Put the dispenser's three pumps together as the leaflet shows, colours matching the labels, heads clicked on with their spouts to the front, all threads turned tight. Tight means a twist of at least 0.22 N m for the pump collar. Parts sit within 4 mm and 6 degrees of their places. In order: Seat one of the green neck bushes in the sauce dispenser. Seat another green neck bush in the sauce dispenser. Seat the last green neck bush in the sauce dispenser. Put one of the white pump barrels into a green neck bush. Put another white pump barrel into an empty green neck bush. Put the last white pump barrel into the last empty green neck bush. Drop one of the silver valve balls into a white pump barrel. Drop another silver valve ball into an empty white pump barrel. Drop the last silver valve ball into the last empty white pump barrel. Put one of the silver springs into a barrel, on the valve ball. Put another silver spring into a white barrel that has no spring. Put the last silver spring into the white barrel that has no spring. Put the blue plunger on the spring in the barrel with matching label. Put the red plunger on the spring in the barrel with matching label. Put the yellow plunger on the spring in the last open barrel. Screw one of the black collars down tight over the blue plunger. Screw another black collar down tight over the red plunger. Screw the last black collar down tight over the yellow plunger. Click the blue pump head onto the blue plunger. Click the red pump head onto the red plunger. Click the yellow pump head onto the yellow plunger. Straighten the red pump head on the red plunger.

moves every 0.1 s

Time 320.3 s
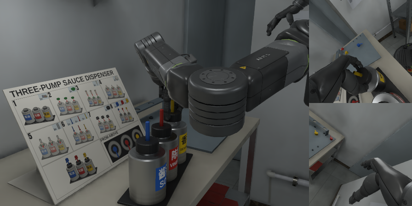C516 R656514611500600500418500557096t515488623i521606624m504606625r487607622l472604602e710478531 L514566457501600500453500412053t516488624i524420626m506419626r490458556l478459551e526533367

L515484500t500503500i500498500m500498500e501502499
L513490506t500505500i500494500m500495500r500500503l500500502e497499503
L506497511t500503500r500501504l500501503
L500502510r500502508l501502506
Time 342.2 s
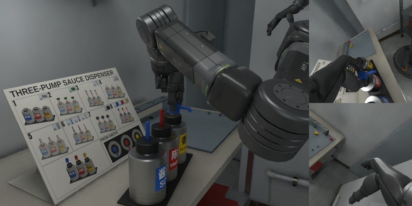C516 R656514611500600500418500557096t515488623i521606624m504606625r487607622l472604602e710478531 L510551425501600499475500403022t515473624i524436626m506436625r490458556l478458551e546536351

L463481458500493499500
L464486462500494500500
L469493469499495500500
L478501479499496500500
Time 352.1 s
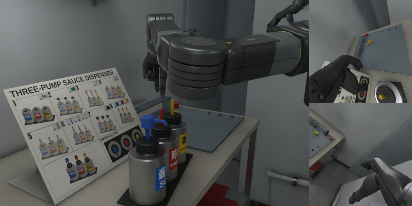C516 R656514611500600500418500557096t515488623i521606624m504606625r487607622l472604602e710478531 L506554477503600499512498401046t515484624i524423625m507423625r490460566l479461559e516519378

L512509570501496501500
L511509570501497501500
L511509569500496501500
L511509569500496501500e490487570
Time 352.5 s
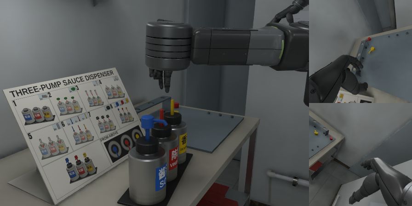C516 R656514612500600500418500557096t515488623i521606624m504606625r487607622l472604602e710478531 L510558505502600499517498401046t515484624i524423625m507423625r490460566l479461559e506512404

L511509569501496501500e495488569
L510509569501496501500e501491570
L511509569501496501500e507494571
L511509569501496501500e514497571
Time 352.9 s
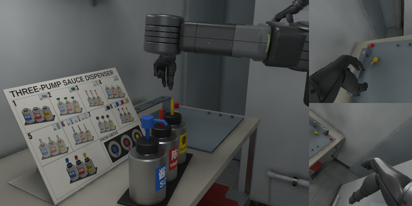C516 R656514612500600500418500557096t515488623i521606624m504606625r487607622l472604602e710478531 L514562534502600499522498402046t515484624i524423625m507423625r490460566l479461559e506508432

L511509569501496502500e520500570
L510509568501496502500e526504569
L510510567501496501500e533506568
L509513562501496501500
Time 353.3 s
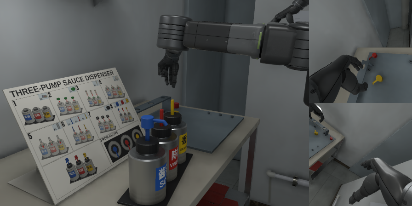C516 R656514612500600500418500557096t515488623i521606624m504606625r487607622l472604602e710478531 L519566562501600499527498404046t515484624i524423625m507423625r490460566l479461559e516509460

L508516552501497501500
L505519533
L501517516501499501500
L498511504501499501500
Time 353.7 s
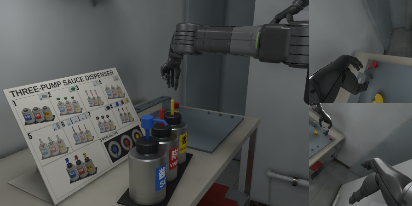C516 R656514612500600500418500557096t515488623i521606624m504606625r487607622l472604602e710477531 L522573577501600499530499404046t515484624i524423625m507423625r490460566l479461559e527514475

hold
hold
hold
hold
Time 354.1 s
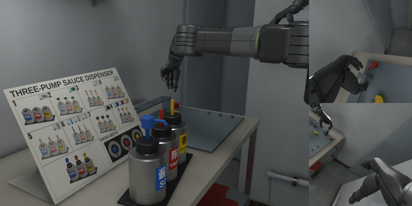C516 R656514612500600500418500557096t515488623i521606624m504606625r487607622l472604602e710477531 L521575577500600499530499405046t515484624i524423625m507423625r490460566l479461559e528515476

hold
hold
L500499498
L499499496
hold
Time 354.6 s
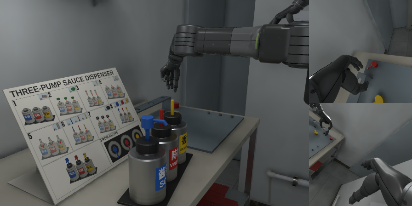C516 R656514612500600500418500557096t515488623i521606624m504606625r487607622l472604602e710477531 L521575577500600499530499405046t515484624i524423625m507423625r490460566l479461559e527515476

hold
L501498499
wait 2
B506496499
B517487497
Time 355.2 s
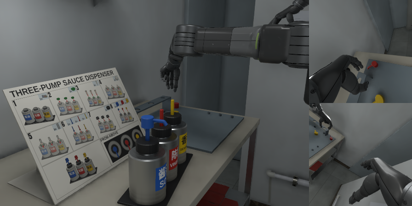C516 R656514612500600501418500557096t515488623i521606624m504606625r487607622l472604602e711477532 L521574577500600500530500405046t515484624i524423625m507423625r490460566l479461559e527515476

B528479496
B531477496
B526481496
B515489498
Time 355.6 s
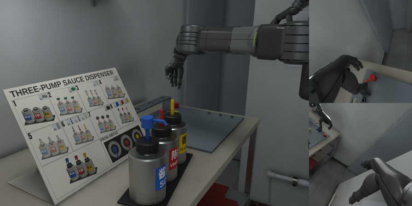C516 R662515627500600500418500558096t515488623i521606624m504606625r487607622l472604602e715478546 L527575593500600499529499404046t515484624i524423625m507423625r490460566l479461559e532515493

hold
hold
hold
hold
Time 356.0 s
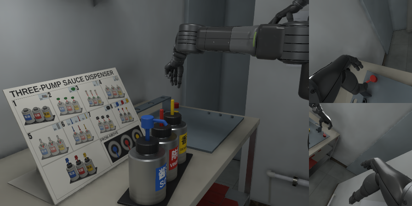C516 R662512626500600501418499558096t515488623i521606624m504606625r487607622l472604602e717477546 L526574593500600500529500404046t515484624i524423625m507423625r490460566l479461559e531514492

hold
hold
hold
hold
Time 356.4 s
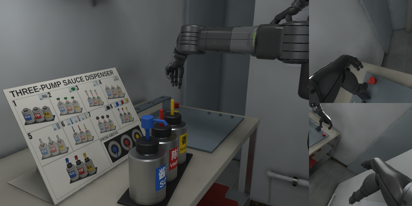C516 R663515629500600500418500558096t515488623i521606624m504606625r487607622l472604602e716478547 L528575596500600499529499404046t515484624i524423625m507423625r490460566l479461559e532515494

hold
hold
L500493499500501500500
L500488500500503500500
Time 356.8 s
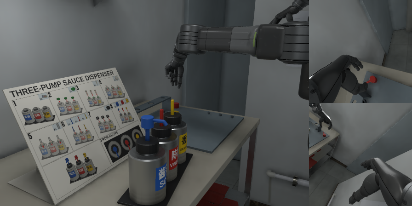C516 R663514628500600500418500558096t515488623i521606624m504606625r487607622l472604602e716477547 L527574595500600499528499404046t515484624i524423625m507423625r490460566l479461559e532515493

L500492499500508500500
L499504497500513500500
L499516496501517500500
L498524496501519500500
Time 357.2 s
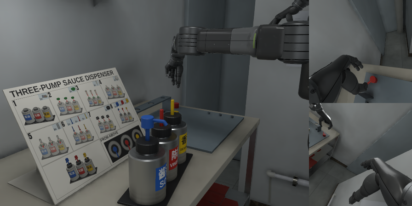C516 R663514628500600500418500558096t515488623i521606624m504606625r487607622l472604602e716477547 L527575595500600500513500401046t515484624i524423625m507423625r490460566l479461559e531517492

L498530497500519500500
L499534497500518500500
L500532498500513500500
L500527498501507500500
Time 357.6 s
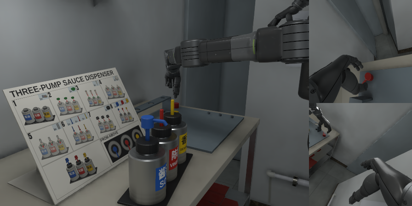C516 R663514628500600500418500558096t515488623i521606624m504606625r487607622l472604602e716477547 L526588594500600499489500401046t515484624i524423625m507423625r490460566l479461559e535527495

L501515498501503500500
hold
hold
hold
hold
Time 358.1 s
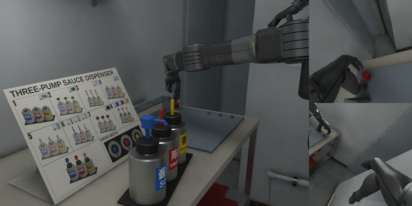C516 R663514628500600500418500558096t515488623i521606624m504606625r487607622l472604602e716477547 L527592594500600500486500401046t515484624i524423625m507423625r490460566l479461559e536530495

L500506500
L501513501499501500500
L501517501
L501513500
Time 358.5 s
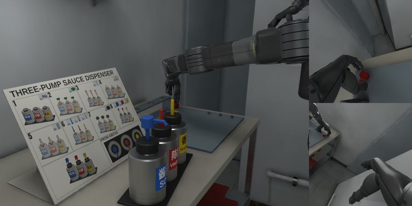C516 R663514628500600500418500558096t515488623i521606624m504606625r487607622l472604602e716477547 L527597595500600499485499401046t515484624i524423625m507423625r490460566l479461559e540532498

L500508499
L500502498
hold
hold
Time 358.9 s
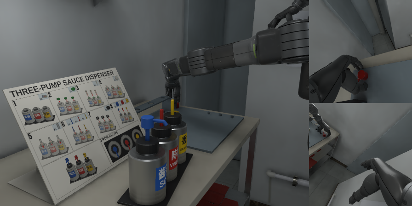C516 R663514628500600500418500558096t515488623i521606624m504606625r487607622l472604602e716477547 L527599595500600499485499401046t515484624i524423625m507423625r490460566l479461559e542534498

hold
Lt500495500i500505500m500505500
hold
Li500505500
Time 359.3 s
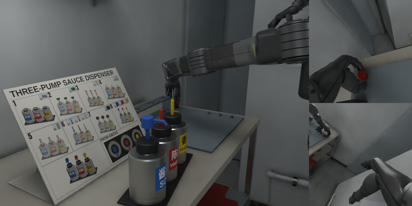C516 R663514628500600500418500558096t515488623i521606624m504606625r487607622l472604602e716477547 L527599595500600499485499401038t515480624i524427625m506427625r490460566l479461559e541533498

Lt500496500i500505500m500504500
Li500505500m500504500
Lt500497500i500505500m500504500
Lt500496500i500505500m500504500
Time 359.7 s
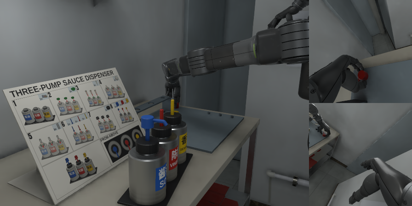C516 R663514628500600500418500558096t515488623i521606624m504606625r487607622l472604602e716477547 L527599595500600499485499401030t515477624i524433626m506431625r490460566l479461559e541533498

Lt500496500i500506500m500504500
Lt500496500i500506500m500504500
Lt500501500i499501500m500504500
Lm500505500
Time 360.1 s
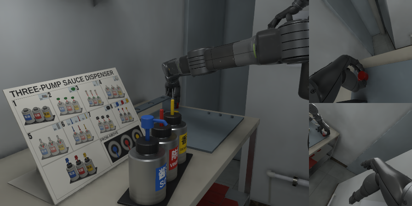C516 R663514628500600500418500558096t515488623i521606624m504606625r487607622l472604602e716477547 L527599595500600499485499401026t515477625i524435626m506436625r490460566l479461559e541533498

Lt500498500i499503499m499500500
Lt501489498i500507498m500501499r500500499l500500499
Lt501484497i499508498m500503498r500500497l500500497
Li499508498m500505498
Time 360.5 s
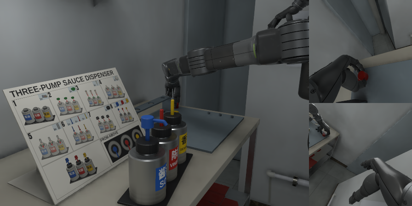C516 R663514628500600500418500558096t515488623i521606624m504606625r487607622l472604602e716477547 L527599595500600499486499401023t514475624i524436626m506436625r490460564l479461558e541533498

L501499498r500500497
Li499509498r500500497l501499498
Lt502487497l501499498
Lr500500497l501499498
L500497498r500500497l500500498
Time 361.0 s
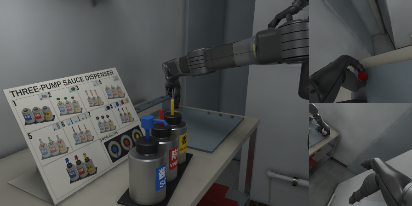C516 R663514628500600500418500558096t515488623i521606624m504606625r487607622l472604602e716477547 L527599595500600499485499401023t514475624i525437626m506436625r490460561l479460555e541533498

L500485498
L500472498t503487497r500499497l500500498e488483494
L500464497501499501500
L500464493500497500500
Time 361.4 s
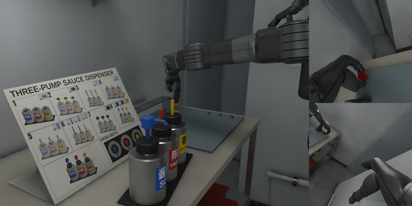C516 R663514628500600500418500558096t515488623i521606624m504606625r487607622l472604602e716478547 L527592595500600499486499401023t515475625i525437626m506436625r490459558l479460553e536528496

L498466482500493500500i498509497r500499499l500499499
L496469470500488500500
L494474460500483500500t502485496i498510497m500505498r500499499l500499499
L495477456500481499500t502483496m500506498r499499499
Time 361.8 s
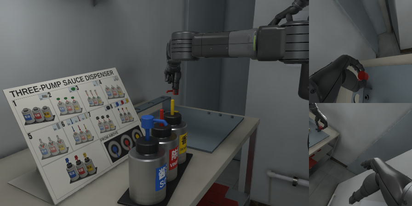C516 R663514628500600500418500558096t515488623i521606624m504606625r487607622l472604602e716478547 L525578584499600500501500400023t515475625i524437626m506437625r490458556l478459551e523519483

L495482454500480499500t502482495i498511497
L496486455500480499500i498511496r500499500e481483463
L495488455499480500500e484488463
L495488455499480500500m500507497e487491465
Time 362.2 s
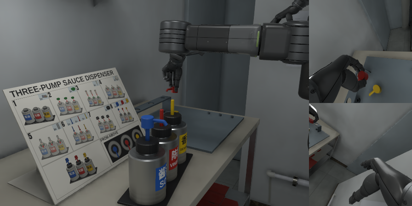C516 R663514628500600500418500558096t515488623i521606624m504606625r487607622l472604602e716478547 L523573568499600500526500403022t515474624i524437626m506436625r490457556l478458551e514512466

L495489454499480499500e489494465
L495487455499480499500
L495489454499480500500
L495489455499480500500
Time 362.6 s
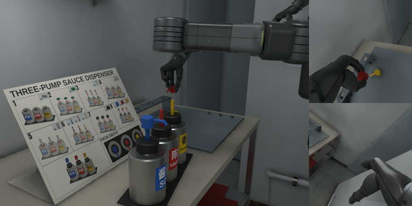C516 R663514628500600500418500558096t515488623i521606624m504606625r487607622l472604602e716477547 L520568548500600500554500416022t515474624i524437626m507437625r490457556l478458551e510510451

L494488455499480500500
L494488455499480500500
L494488454499480500500
L495488455499480499500
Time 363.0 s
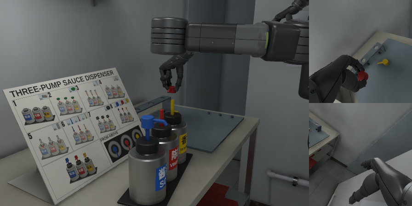C516 R663514628500600500418500558096t515488623i521606624m504606625r487607622l472604602e716477547 L517563530499600500576500434022t515474624i524437626m507437625r490457556l478458551e509510438

L495488455499480499500
L495488455499480500500
L494488455498480500500
L494488455498480499500
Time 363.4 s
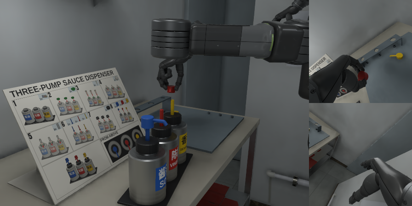C516 R663514628500600500418500558096t515488623i521606624m504606625r487607622l472604602e716477547 L515559511500600500591500458022t515474624i524437626m507437625r490457556l478458551e510511427

L494489455499480499500t503482495i497512497m499506498
L495488455499480500500
L495488454498480500500
L494488454499480499500
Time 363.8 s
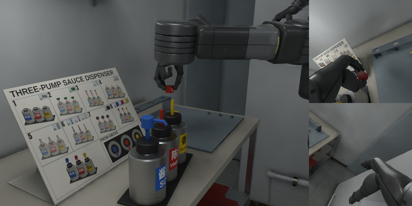C516 R663514628500600500418500558096t515488623i521606624m504606625r487607622l472604602e716478547 L512554493500600499599500485022t515474624i523436626m506437625r490457556l478458551e512512415

L494489455499480499500
L495488456499480499500e509507475
L496490465499484499500e509507481
L497493474499489499500e506503485
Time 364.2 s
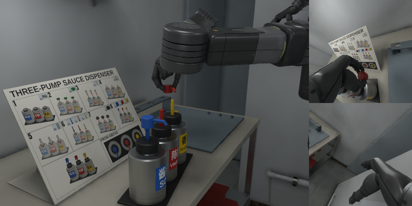C516 R663514628500600500418500558096t515488623i521606624m504606625r487607622l472604602e716478547 L510550476501600500599499511022t515474624i523436626m506437625r490457556l478458551e516514404

Re500498500 L498495481499492500500e505495488
Re500499500 L498495482499492500500e506490488
L498495481499491500500e507490487
L497493473499488500500e511487480
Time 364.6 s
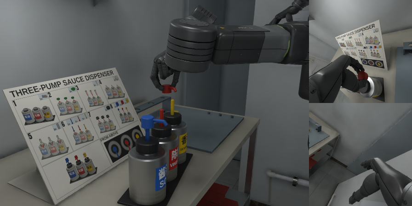C516 R663514628500600500418500558096t515488623i521606624m504606625r487607622l472604602e716478547 L509549469501600499598499522022t515474624i523436626m506437625r490457556l478458551e518512398

L496491463499484500500e517481471
L495491456499481500500e522479467
L495492455500480500500e525481468
L494493455500480500500e528479468
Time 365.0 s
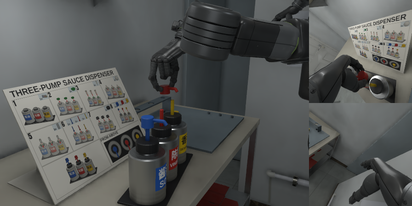C516 R663514628500600500418500558096t515488623i521606624m504606625r487607622l472604602e716478547 L507546452502600499589499547022t515474624i523436626m506437625r490457556l478458551e527504386

L494495456500480500500e531473471
L495500458499481499500e532468476
L495505462499483500500e530467482
L497511475500489500500e522472490
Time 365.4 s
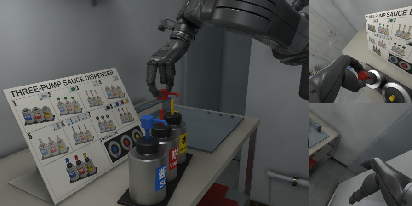C516 R663514628500600500418500558096t515488623i521606624m504606625r487607622l472604602e716478547 L504546435503600499573499568022t515474624i523436626m506437625r490457556l478458551e539492376

L499514487500494500500e511479499
L500511496e504488502
hold
Lt501483495i498513495m501506498
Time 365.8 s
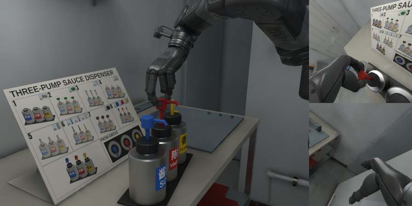C516 R663514628500600500418500558096t515488623i521606624m504606625r487607622l472604602e716478547 L504550431503600499569499572022t515474624i523436626m506437625r490457556l478458551e542486376

hold
hold
hold
hold
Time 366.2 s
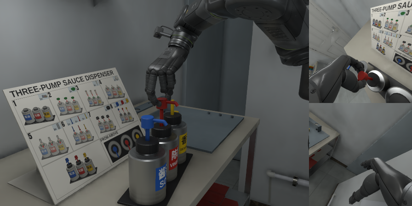C516 R663514628500600500418500558096t515488623i521606624m504606625r487607622l472604602e716478547 L504550431503600499570499572023t513475624i523438625m507437625r490457556l478458551e542486376

Lt504481495i499511496m499505498
L500499502
L501499503
hold
